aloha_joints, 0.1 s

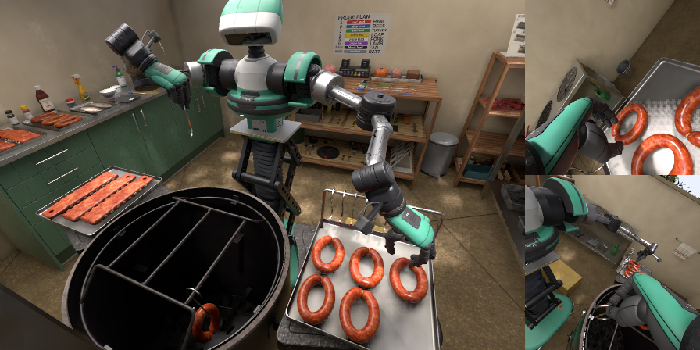R joints 97 29 -66 82 126 -95 -33, 399 -23 1309, -20 -2 -98, -20 98 2, 0, tips 12 42 124, 17 49 125, 6 45 63, -10 43 56, -22 41 51. L joints 71 68 -70 64 47 -92 77, 455 637 1054, -19 -3 -98, -6 -100 5, 31, tips 15 -24 125, 23 -70 126, 6 -70 125, -10 -40 66, -21 -39 60. Torso joints 377. Base. Camera 947 582 1566, -70 -44 -56, -50 86 -6
[1.244, 1.190, -1.215, 1.120, 0.822, -1.607, 1.346, 0.33, 0.015, -0.024, 0.125, 0.023, -0.070, 0.126, 0.006, -0.070, 0.125, -0.010, -0.040, 0.066, -0.021, -0.039, 0.060, 1.698, 0.504, -1.147, 1.435, 2.194, -1.656, -0.569, 0.00, 0.012, 0.042, 0.124, 0.017, 0.049, 0.125, 0.006, 0.045, 0.063, -0.010, 0.043, 0.056, -0.022, 0.041, 0.051, 0.377, 0.000, 0.000, 0.000]

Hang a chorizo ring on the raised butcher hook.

[1.189, 1.196, -1.220, 1.128, 0.831, -1.560, 1.382, 0.32, 0.015, -0.024, 0.125, 0.023, -0.070, 0.126, 0.006, -0.069, 0.125, -0.010, -0.040, 0.065, -0.021, -0.039, 0.060, 1.699, 0.503, -1.147, 1.434, 2.194, -1.656, -0.569, 0.00, 0.016, 0.055, 0.120, 0.019, 0.036, 0.120, 0.006, 0.045, 0.063, -0.010, 0.044, 0.056, -0.022, 0.042, 0.052, 0.377, 0.000, 0.000, 0.000]
